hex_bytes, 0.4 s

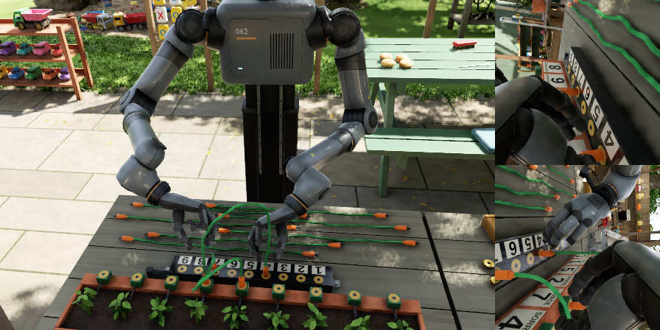R -147 717 739, 23 74 -63, 96 -8 26, 27, tips 17 25 123, 25 69 125, 6 68 125, -13 40 67. L 21 810 778, -14 74 -66, 99 7 -13, 27, tips 17 -25 124, 25 -68 124, 6 -68 125, -13 -40 67. Base. Camera 879, -2 56 83, 100 4 0

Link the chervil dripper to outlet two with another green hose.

9CF81C4597FD8007EEBA28008008008008008008008008008008008008C37E755B800800800B7E800800800800800800800800800800800800800800800
